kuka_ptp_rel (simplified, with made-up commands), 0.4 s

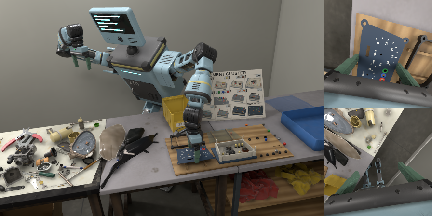R joints 149 40 -71 108 -57 115 -100, 393 -179 376, 0 0 -100, 0 -100 0, 110. L joints 5 127 -19 95 -48 44 -55, 416 587 52, 0 0 -100, -71 -71 0, 105. Torso joints 326. Base. Camera 1243 1065 792, -70 -55 -46, -59 81 -7

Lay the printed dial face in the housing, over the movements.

R: PTP_REL {A1 -0.01, A2 -0.10, A3 -0.04, A4 -0.09, A5 -0.04, A6 0.00, A7 -0.02}
L: PTP_REL {A1 14.44, A2 -0.29, A3 -10.27, A4 -0.34, A5 0.71, A6 6.69, A7 -6.55}
L: GRIP(94.8)
